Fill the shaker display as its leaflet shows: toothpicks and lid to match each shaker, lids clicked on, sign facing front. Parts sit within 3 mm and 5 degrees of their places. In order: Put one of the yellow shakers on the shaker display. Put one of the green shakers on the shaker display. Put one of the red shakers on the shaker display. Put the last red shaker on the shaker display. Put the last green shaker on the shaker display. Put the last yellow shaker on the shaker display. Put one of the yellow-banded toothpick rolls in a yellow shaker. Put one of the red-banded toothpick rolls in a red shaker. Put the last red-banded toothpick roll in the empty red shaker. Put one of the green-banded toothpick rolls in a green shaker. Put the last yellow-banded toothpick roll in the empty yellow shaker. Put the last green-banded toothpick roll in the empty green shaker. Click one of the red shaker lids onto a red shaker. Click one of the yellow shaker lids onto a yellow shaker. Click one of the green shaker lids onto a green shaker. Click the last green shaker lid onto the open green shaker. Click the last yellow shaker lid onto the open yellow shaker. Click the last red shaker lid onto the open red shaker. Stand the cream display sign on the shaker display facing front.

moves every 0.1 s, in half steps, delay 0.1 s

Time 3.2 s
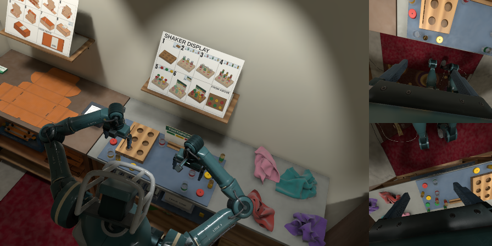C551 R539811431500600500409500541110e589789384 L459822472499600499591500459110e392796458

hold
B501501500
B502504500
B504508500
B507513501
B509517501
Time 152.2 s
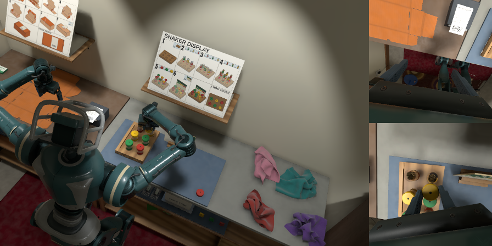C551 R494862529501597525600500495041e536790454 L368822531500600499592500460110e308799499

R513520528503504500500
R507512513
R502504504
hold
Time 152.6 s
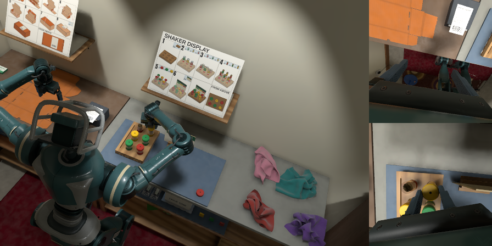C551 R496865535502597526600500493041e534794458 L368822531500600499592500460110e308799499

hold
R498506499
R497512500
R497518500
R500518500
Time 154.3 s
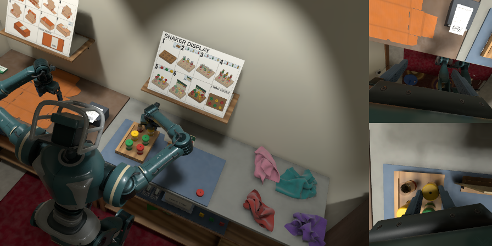C551 R496869535502596526600500493041e533795458 L368822531500600499592500460110e308799499

R502500501
R502502504
R502506504
R500510500500500500514
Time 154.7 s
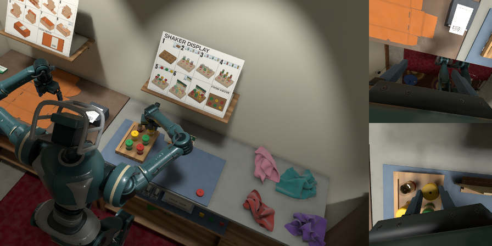C551 R496870535502597526600500493041e533795459 L368822531500600499592500460110e308799499

R500508500500500500511
hold
R500500500
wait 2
R502482497
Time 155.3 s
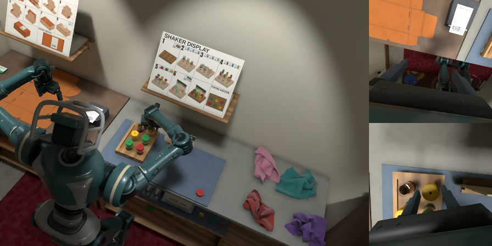C551 R496871535502597526600500493052e533796459 L368822531500600499592500460110e308799499

R506466492
R517466478
R534478461
R550492443
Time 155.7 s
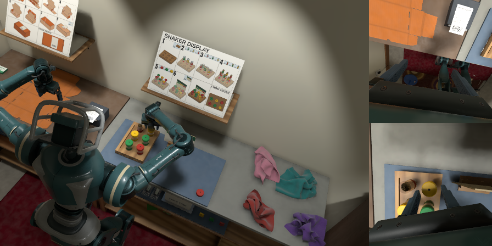C551 R498866533502597526600500493052e535793456 L368822531500600499592500460110e308799499

R563502427
R568512418
R569516417500500500506
R568518418e536508403
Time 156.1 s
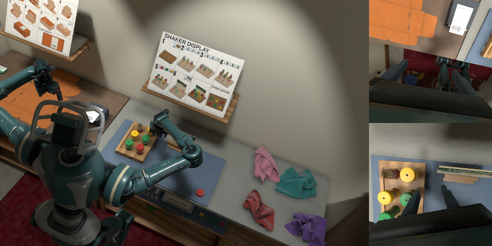C551 R511865518502596526600500493052e545794439 L368822531500600499592500460110e308799499

R568516418
R569516417
R570518415
R572518416
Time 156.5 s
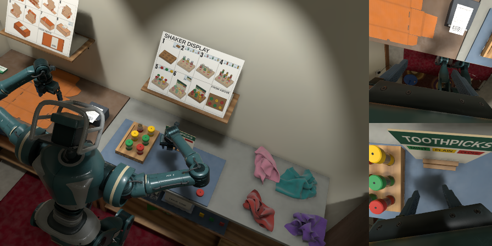C551 R526869500502596526600500493058e552797418 L368822531500600499592500460110e308799499

R570518418
R568518418
R569518417
R569516417
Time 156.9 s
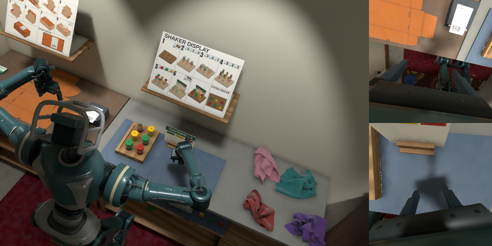C551 R541873482502596526600500493058e552804395 L368822531500600499592500460110e308799499

R570516418
R570518418
R568518421e467530433
R561518426e470528445
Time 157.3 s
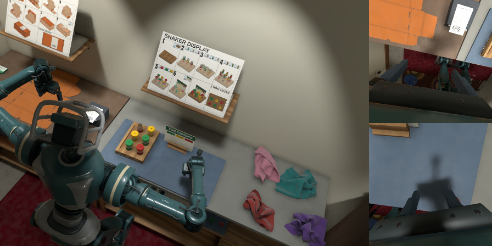C551 R556876464502597526600500493058e546810376 L368822531500600499592500460110e308799499

R551516439e476520460
R538518456e483512473
R525516472
R513510487
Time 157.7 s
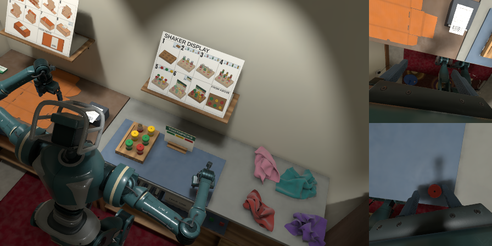C551 R567880451502597526600500493058e541815367 L368822531500600499592500460110e308799499

hold
hold
hold
R498512499
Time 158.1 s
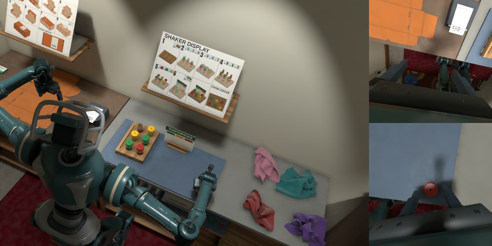C551 R569881449502597526600500492058e540815366 L368822531500600499592500460110e308799499

R498524499
R500534500
R500538500
R500528500
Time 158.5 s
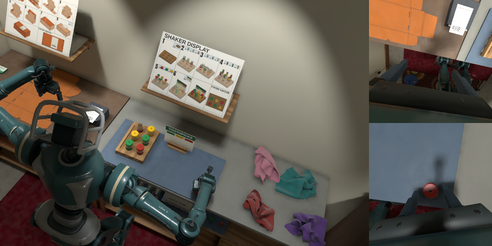C551 R568887449502597525600500493058e541815367 L368822531500600499592500460110e308799499

R500514500e505492507
R500506500e502494501
Re502494501
hold
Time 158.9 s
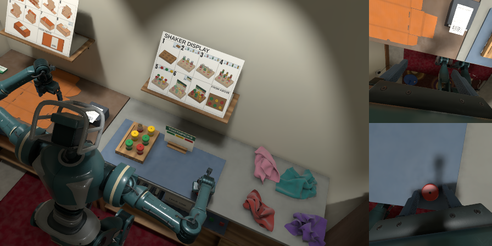C551 R568890449502597526600500492058e542813368 L368822531500600499592500460110e308799499

R500498500500500500472
hold
R500500500
hold
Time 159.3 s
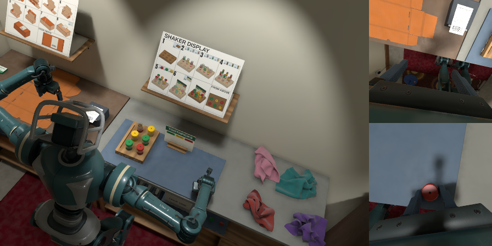C551 R568890449502597526600500492042e542813368 L368822531500600499592500460110e308799499

hold
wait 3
R498486503
R492472507
R482464519
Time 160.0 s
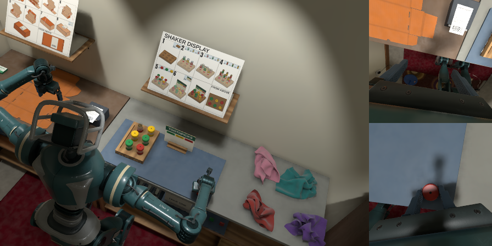C551 R568889449502597526600500492041e542813368 L368822531500600499592500460110e308799499

R468462534
R453460549
R441456561
R434456567
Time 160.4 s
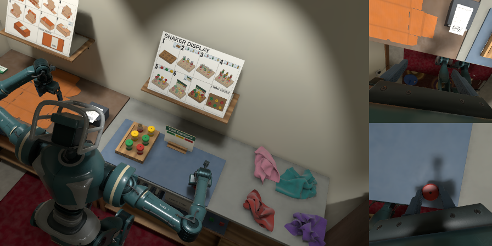C551 R562881456502597526600500492041e543812370 L368822531500600499592500460110e308799499

R434456567
R434456570
R434456570
R432456569
